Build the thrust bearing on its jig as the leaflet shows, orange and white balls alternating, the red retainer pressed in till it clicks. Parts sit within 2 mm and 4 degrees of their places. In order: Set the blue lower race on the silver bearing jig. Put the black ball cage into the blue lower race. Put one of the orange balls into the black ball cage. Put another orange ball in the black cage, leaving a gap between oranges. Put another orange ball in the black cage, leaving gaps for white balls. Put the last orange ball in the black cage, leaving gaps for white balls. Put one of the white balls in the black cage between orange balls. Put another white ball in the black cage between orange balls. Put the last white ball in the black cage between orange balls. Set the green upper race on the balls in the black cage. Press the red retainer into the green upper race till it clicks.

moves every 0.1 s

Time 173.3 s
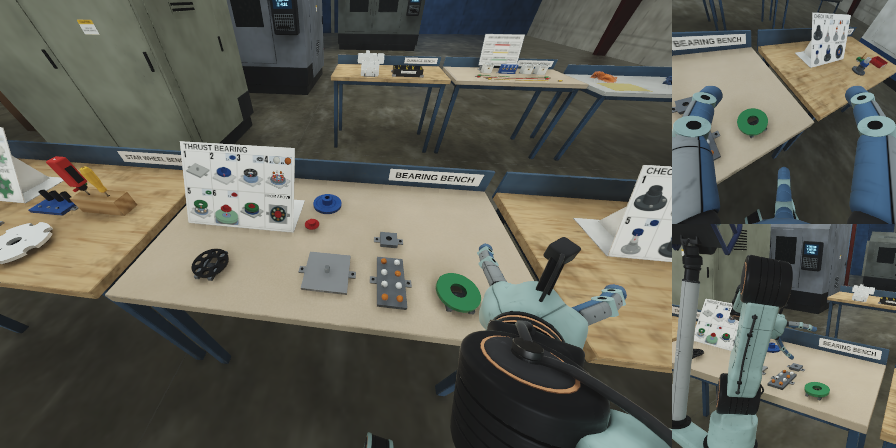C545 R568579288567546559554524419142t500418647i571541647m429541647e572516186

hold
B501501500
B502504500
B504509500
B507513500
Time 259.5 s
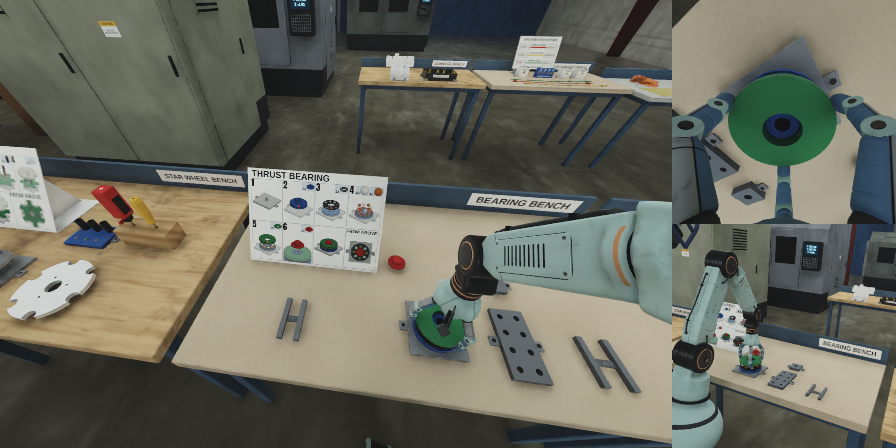C545 R561644306500600500463500593115t500433647i556532647m444532647e554519246

R500505500
R500505500
R500505500
R500505500
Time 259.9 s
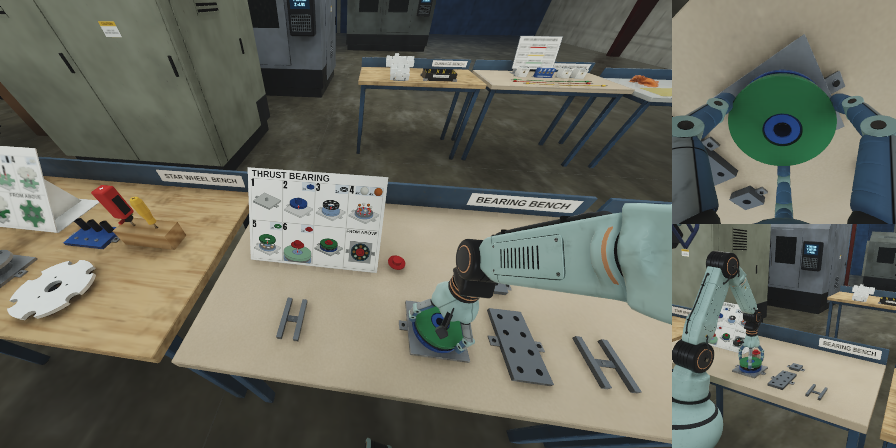C545 R561647306500600500463500593115t500433647i556532647m444532647e554520248

hold
hold
R500501500t500510501i488493501m512493501
Rt500503501i496498501m504498501
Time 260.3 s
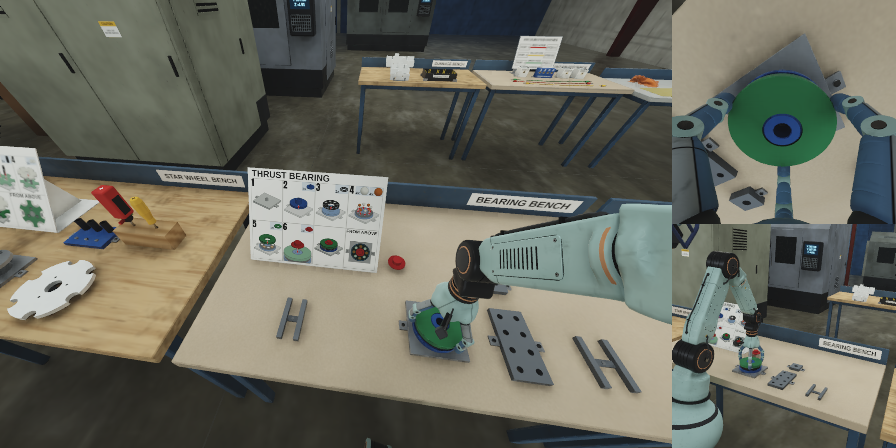C545 R561647306500600500463500593115t500432647i556532647m444532647e554520248

Rt500499500i501501500m499501500
Rt500497500i503502500m497502500
Rt500495500i504502500m496502500
Rt500495500i506503500m494503500
Rt500498500i504503500
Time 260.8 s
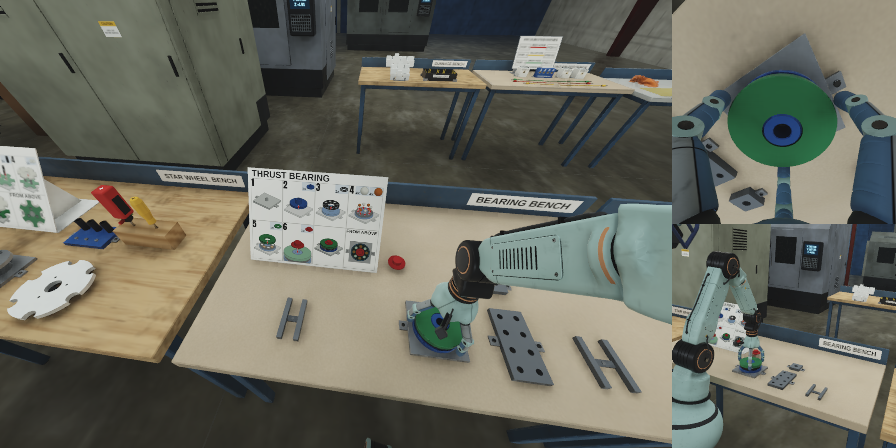C545 R561647306500600500463500593128t500426647i562535647m439535647e554520249

hold
R500499500
R500494500
R500486500
R500476500
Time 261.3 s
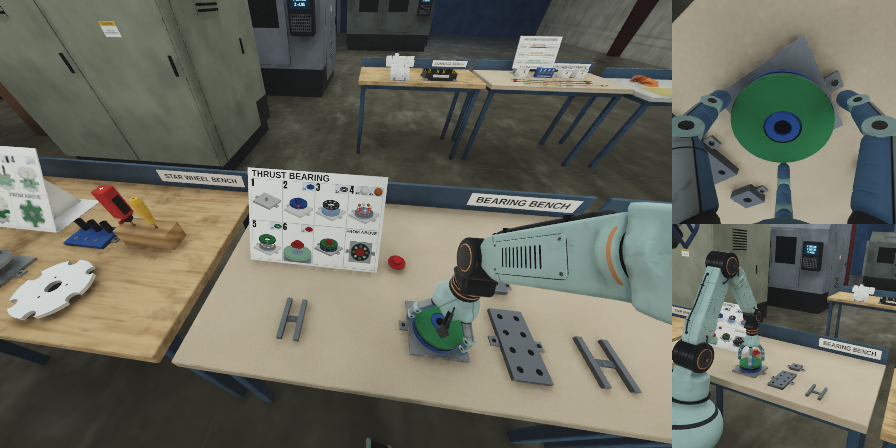C545 R561644306500600500463500593130t500427647i563536647m437536647e554519246

R500470500
R500473500
R500480500
R500489500
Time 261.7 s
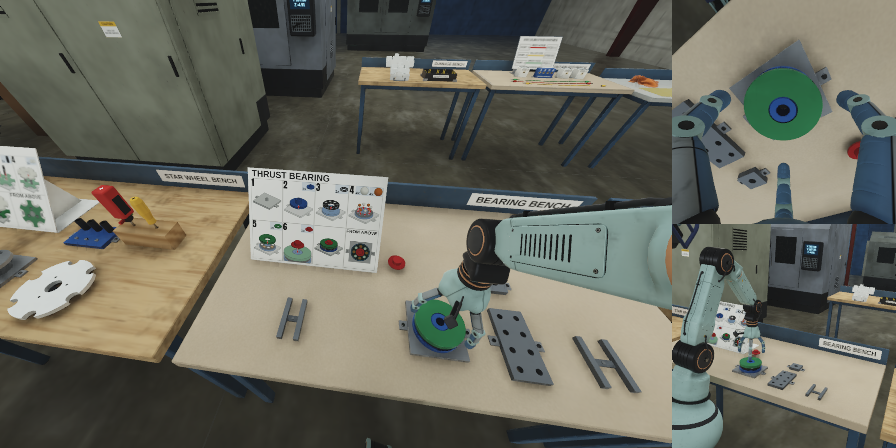C545 R561633306500600500463500593130t500427647i563536647m437536647e553516239

hold
hold
hold
R498502508500497500500t500512500i491495500m509495500
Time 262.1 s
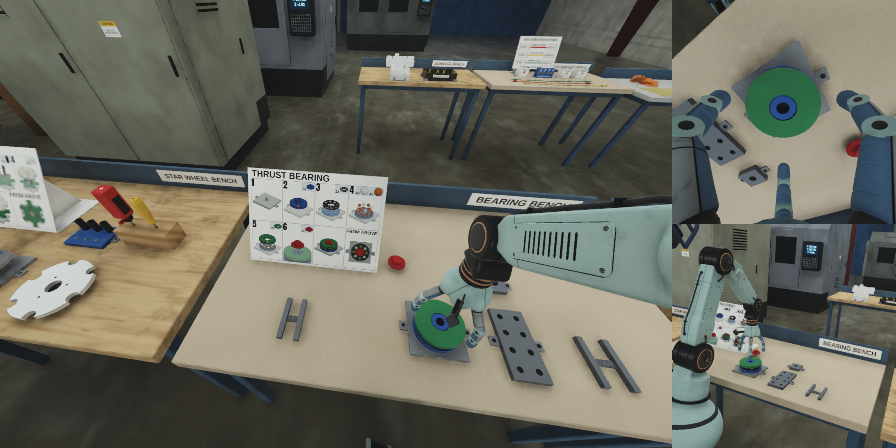C545 R561632306500600500463500593129t500427647i563536647m437536647e553516239

R495503518501494500500m510495500
R492503528502490500500t500511499i491495499
R490504533502487500500t500505499i491495499m509495499
R490504534502485500500t500503500i490494500m509495500
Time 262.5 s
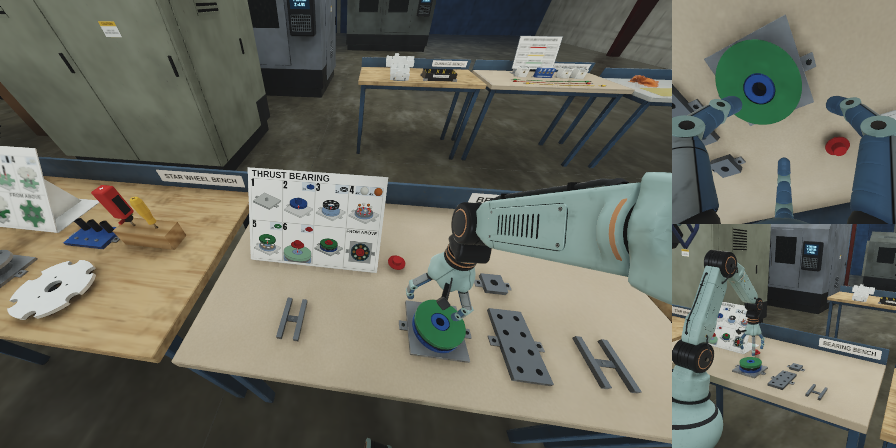C545 R558634319500600502448498585103t500440646i551529646m449530647e553519247

R490504533502483499500t500504500i489494500m510494500
R491504530501483499500t500506500i489494500m511494500
R491504530501483500500t500508500i490494500m510494500
R491503530501483500500t500508500i490494500m510494500
